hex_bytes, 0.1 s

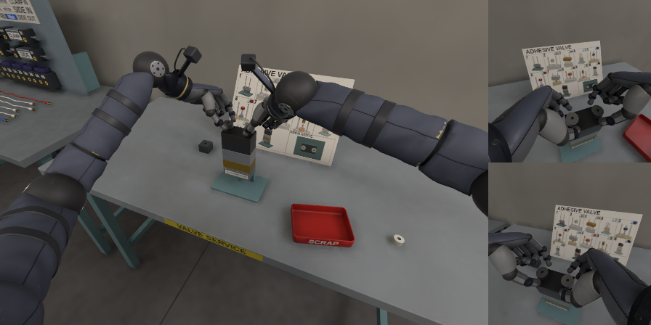R 17 310 531, -53 82 22, 39 0 92, 21, tips 14 22 125, 15 72 126, 7 44 75, -10 40 66, -22 39 60. L -43 309 558, 53 82 -23, -39 0 -92, 21, tips 15 -21 124, 15 -72 125, 7 -43 75, -10 -40 66, -21 -38 59. Base. Head 16 39. Camera 535, 0 63 78, 100 0 0

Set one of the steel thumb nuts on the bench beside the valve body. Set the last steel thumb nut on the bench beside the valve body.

8067FE7FE800800800C6D8008008008008008008008008008008008008008008007FF8097F7800800800C73800800800800800800800800800800800800800800800800800800800800
